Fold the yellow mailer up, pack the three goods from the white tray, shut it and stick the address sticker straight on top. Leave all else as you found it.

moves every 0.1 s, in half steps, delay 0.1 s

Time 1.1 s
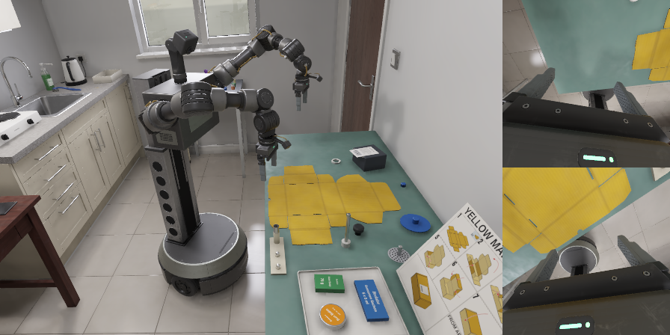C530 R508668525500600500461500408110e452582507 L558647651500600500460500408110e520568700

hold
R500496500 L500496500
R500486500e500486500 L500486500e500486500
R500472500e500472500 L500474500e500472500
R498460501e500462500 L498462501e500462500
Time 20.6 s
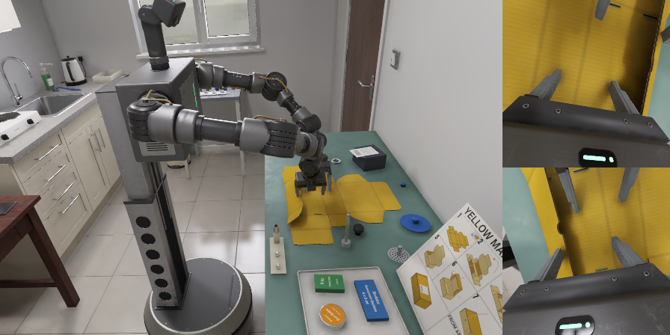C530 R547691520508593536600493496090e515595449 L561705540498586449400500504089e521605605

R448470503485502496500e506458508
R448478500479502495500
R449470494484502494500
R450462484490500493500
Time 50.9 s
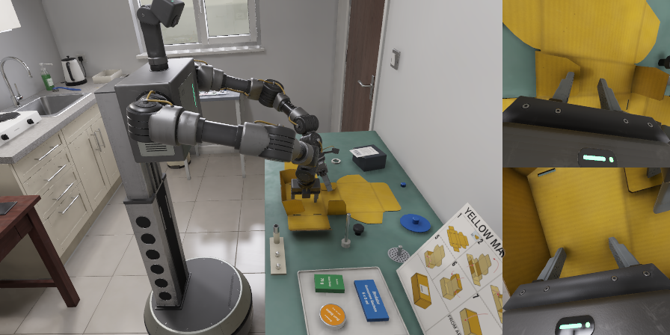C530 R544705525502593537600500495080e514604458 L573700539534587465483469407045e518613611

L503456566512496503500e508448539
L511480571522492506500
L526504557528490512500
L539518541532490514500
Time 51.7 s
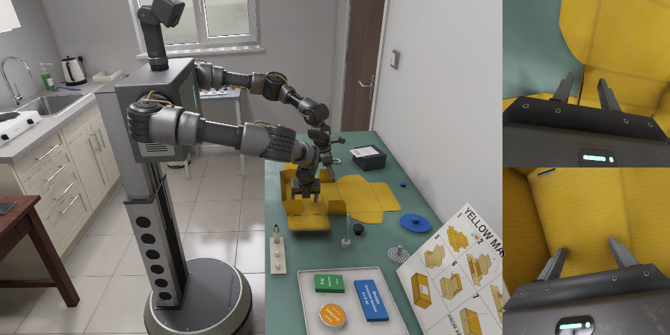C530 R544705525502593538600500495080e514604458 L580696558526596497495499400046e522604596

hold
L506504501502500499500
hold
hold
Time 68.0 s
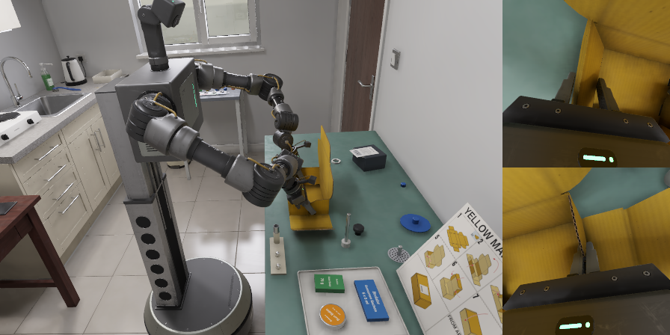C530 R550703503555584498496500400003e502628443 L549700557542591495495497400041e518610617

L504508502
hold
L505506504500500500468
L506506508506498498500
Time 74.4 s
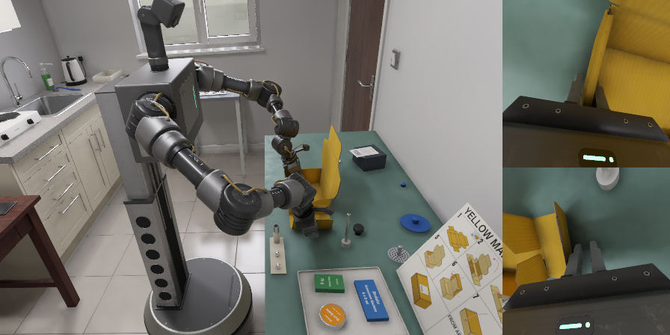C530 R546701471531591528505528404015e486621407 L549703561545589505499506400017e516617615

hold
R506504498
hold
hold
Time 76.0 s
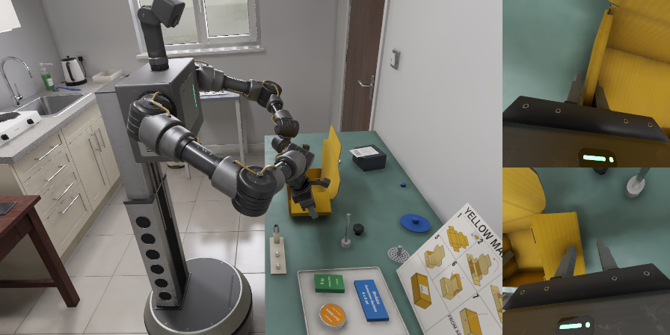C530 R547686486535592518503518402039e498615419 L549703561545589505499506400017e516617615

R505494548492502499500
R505498548492504499500
R505504548492504499500e530490560
R505510548493502500500e525496559
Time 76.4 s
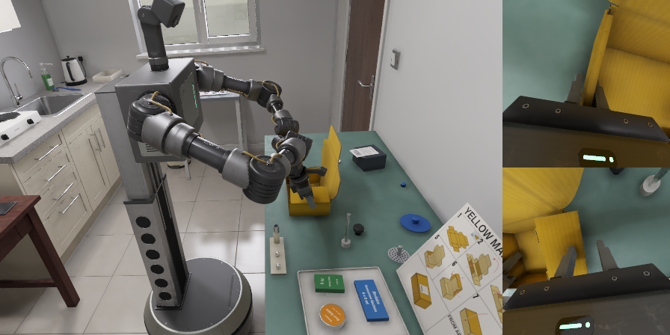C530 R547684497537592512500512401039e505613431 L549703561545589505499506400017e516617615

R504516546494502499500e518506556
R502530538494502499500
R504542529496502498500
R502550520493502497500
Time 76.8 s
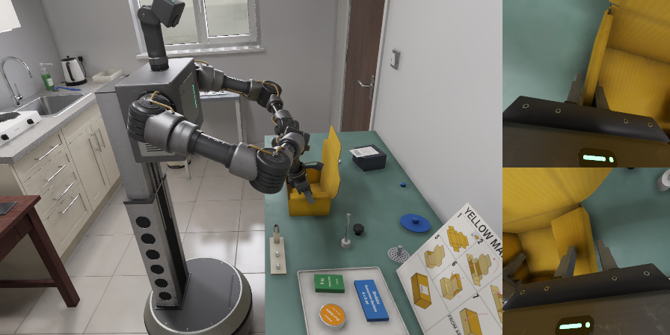C530 R547688505539592508499509400040e507616441 L549703561545589505499506400017e516617615

R503554510493502497500
R503554505492502496500
R503550500492502496500
R504532499
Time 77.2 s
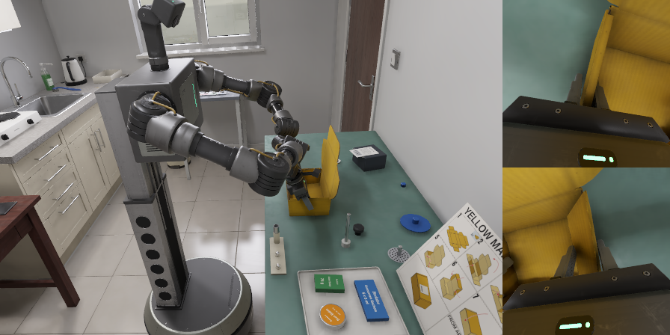C530 R547699507542591503498504400040e506622446 L549703561545589505499506400017e516617615

hold
hold
hold
R506504491493504497469
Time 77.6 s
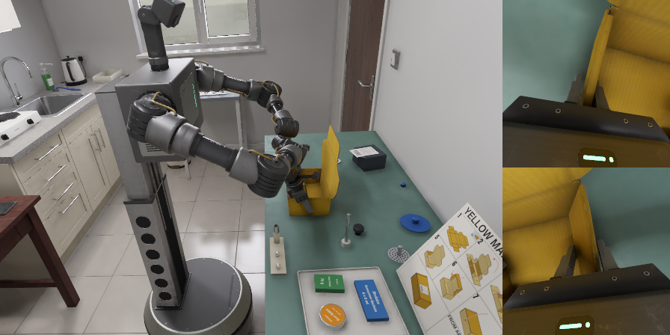C530 R547700506542591502498504400040e506622446 L549703561545589505499506400017e516617615

R507504485489506495500
R509504481487506495500
R510504480488506494500
R509504491491504494500
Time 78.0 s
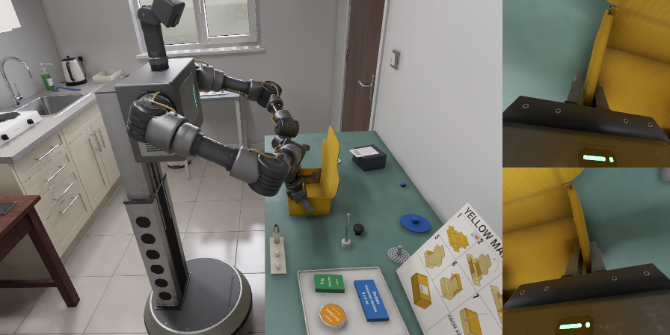C530 R547700503545589495494497400012e506623448 L549703561545589505499506400017e516617615

hold
R509504496
R509506496494504499500
hold
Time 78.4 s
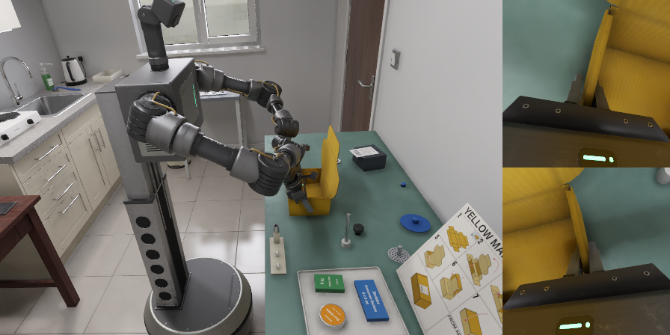C530 R548700503546589494494496400011e506623448 L549703561545589505499506400017e516617615

hold
hold
hold
hold
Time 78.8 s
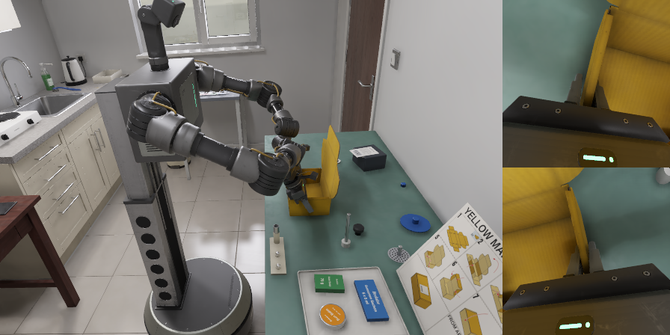C530 R548700503546589493494496400011e506623448 L549703561545589505499506400017e516617615

hold
R507514500
R507524500
R506532498
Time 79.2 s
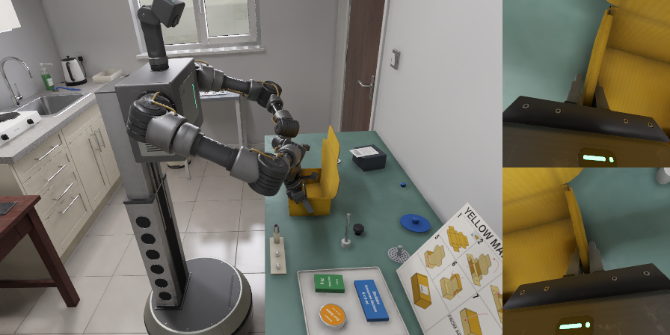C530 R548700503546588493494496400011e506623448 L549703561545589505499506400017e516617615

R506540498
R505544497e497512517
R505542497
R505542497
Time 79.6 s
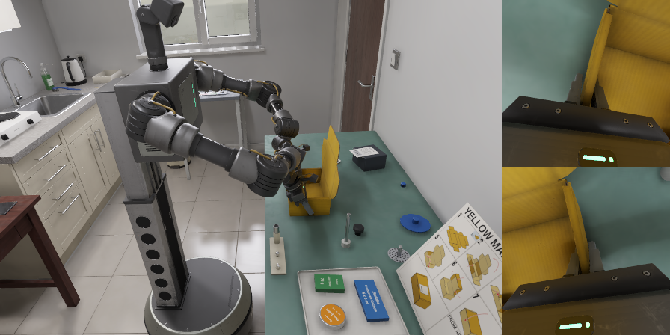C530 R548703503546588494494496400011e506623448 L549703561545589505500506400017e516617615

L507522503
hold
hold
R507536495493504497506
R507538495
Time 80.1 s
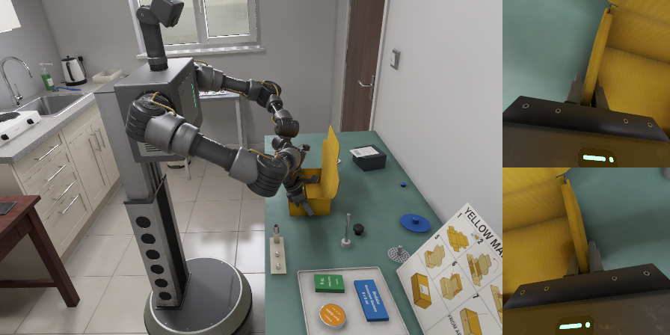C530 R548703503546589494494497400011e506623448 L549703561545589505500506400017e516617615

hold
R506534498495502496500
R507526500
R509518499
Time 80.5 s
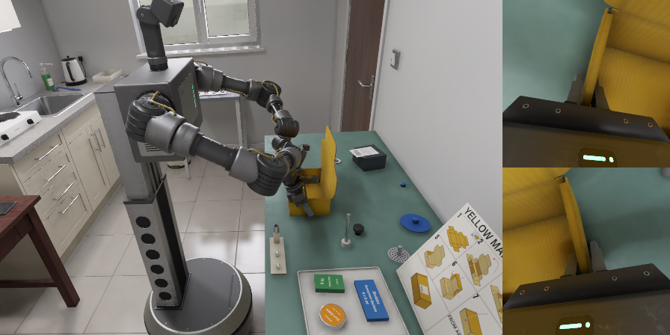C530 R547704502544590493494495400017e506623449 L549703561545589505500506400017e516617615

R510516500
hold
hold
R508518501498502494540 L507522503499500496513
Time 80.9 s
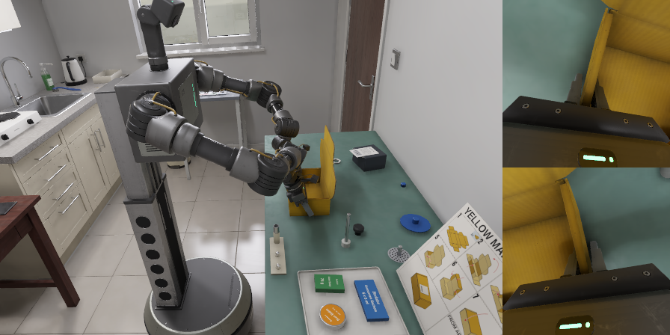C530 R548703502545589492493495400017e506624449 L549703561545589505500506400017e516617615

R508518501499502496540
R506520501498500497540 L507522503
R506518501498500497540
R506518501498502497532
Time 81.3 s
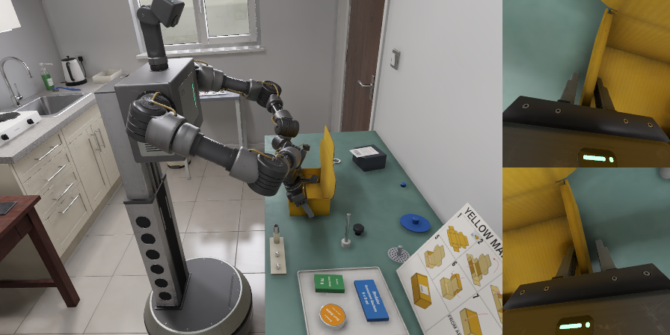C530 R548703502545589492493494400042e506624450 L549703561545589505500506400030e516617615

R507518503499502496500
hold
hold
R506512501498500497500 L507518503
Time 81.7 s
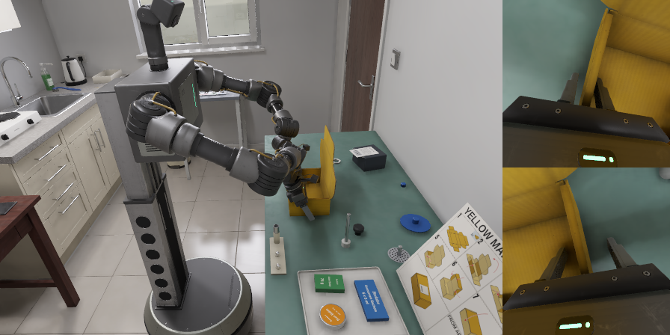C530 R548703502545589492493494400074e506624450 L549703561545589505500506400030e516617615

R507480503498494497500 L507500503501504494500
R506438501499486496500 L508478501501508494500
R505396497500480497500e527418473 L506450501499510496500
R494382485500474503500e534372466 L499426498500512497500
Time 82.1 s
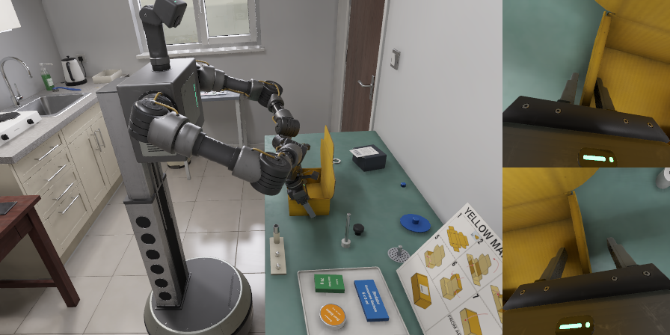C530 R549695502546589495500494400074e509615446 L551700562546589504496506400030e517614617

R473408448495462513500e516368430 L496420498502516499500
R456446411491450526500e485406393 L499424498502520499500
R451472387490442534500e461444373 L498432497504530502500
R450484378491442536500e449464381 L495442496507542507500e504436529
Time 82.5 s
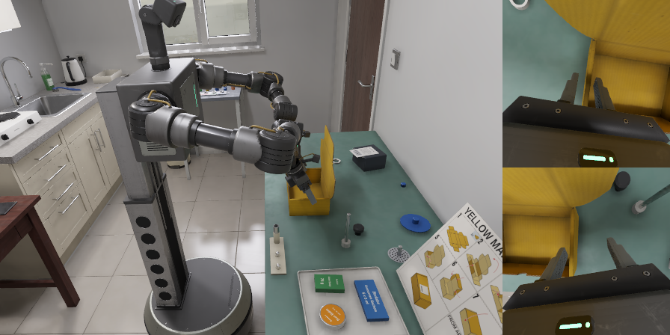C530 R542677489535594504531492405074e507594426 L550683562547588498483507402030e518603622

R452490377490446531500e444470395 L493458500510548507500e503436528
R459492377491448526500e445474409 L491470501513552508500e499452523
R469498374494454522500e443480420 L490478503513552508500e496470522
R484504374494462516500 L491480501511550509500e495478523
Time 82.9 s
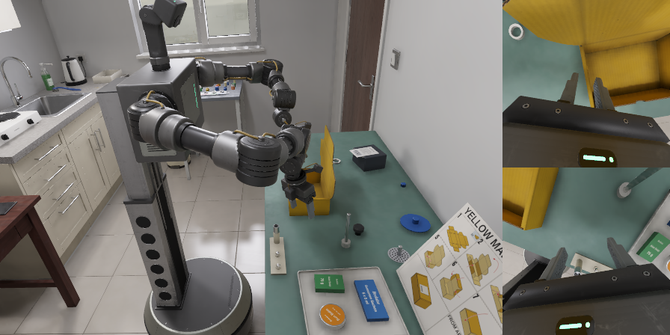C530 R532675463512599507567497426074e494589406 L548674561540591490448513415030e518592627

R496510370497468510500 L491482501511550509500e494478516
R504514372498472504500 L491482501512552506500e495474511
R507516369498476501500 L490480503512552506500
R510516373500476500500 L488480504513552508500
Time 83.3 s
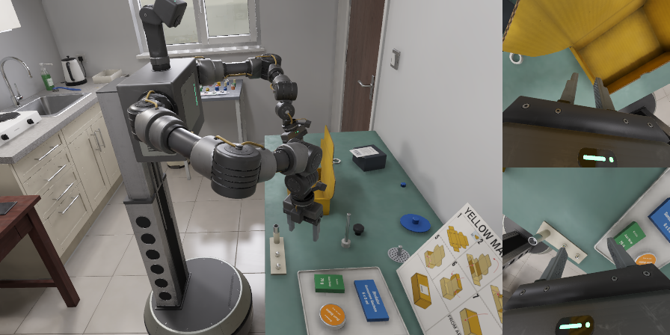C530 R531677439505600507581501441074e485587396 L547671562532594485423516438030e518588630

R509514375500476500500 L490480503513550508500
R511516374499476498500 L491480504511550509500
R512518373499476498500 L491480504511550509500
R511516374499476498500e497498495 L491480504513550508500
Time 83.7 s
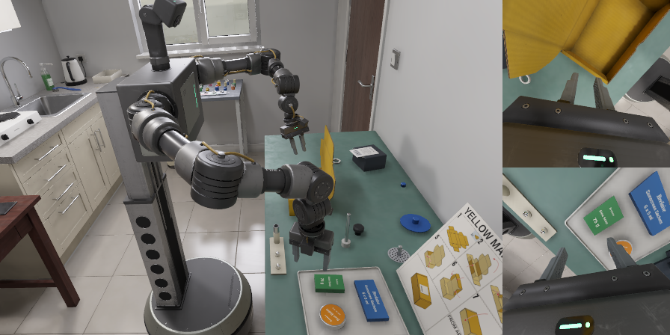C530 R533681408503600509591501459074e476588389 L544666563518597484404515478030e518581630

R510516373497476500500e507502507 L491482504512548506500
R510514377499476498500 L492484506510544507500
R507514397500480500500 L493486505509536506500
R508512418497484500500 L495488503508528504500
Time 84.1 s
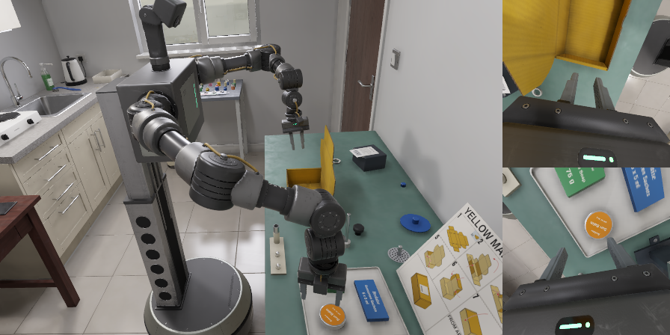C530 R534684381502600509597501475074e480590392 L542662563509599488401510513030e519576627

R507506455497490500500 L497494502504516502500
R502502486
hold
hold
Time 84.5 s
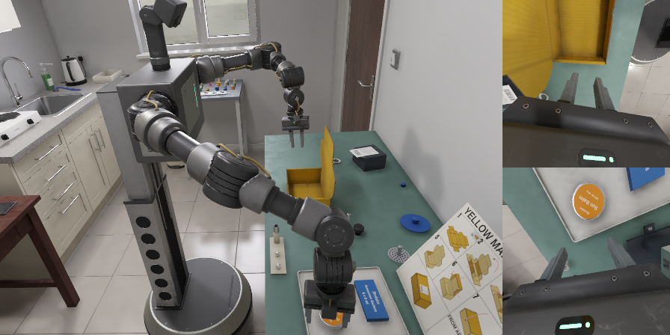C530 R535685372501600509598500481074e483592395 L542661564506599489403509524030e519575626

hold
L500500500
L498498501
R500498503 L496496501
